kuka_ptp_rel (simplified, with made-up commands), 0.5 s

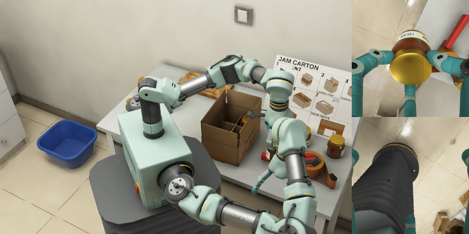R joints 115 61 -75 124 -118 148 -30, 332 -299 300, 0 0 -100, -76 -64 0, 142, tips 0 -82 147, 71 41 147, -71 41 147. L joints 106 -2 -72 82 -126 133 133, 428 -106 293, 1 -7 -100, -5 100 -7, 50, tips 0 33 146, 28 -17 146, -29 -17 146. Torso joints 302. Base. Camera -207 -1041 1380, 22 72 -65, 94 -35 -7

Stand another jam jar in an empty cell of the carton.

R: PTP_REL {A1 0.03, A2 0.19, A3 -0.03, A4 0.04, A5 0.00, A6 -0.01, A7 -0.14}
R: GRIP(141.6)
L: PTP_REL {A1 0.05, A2 -0.15, A3 -0.02, A4 -0.10, A5 -0.01, A6 0.01, A7 0.04}
L: GRIP(35.0)
SET_base({forward 3.6, left -2.9, turn_left 9.84})
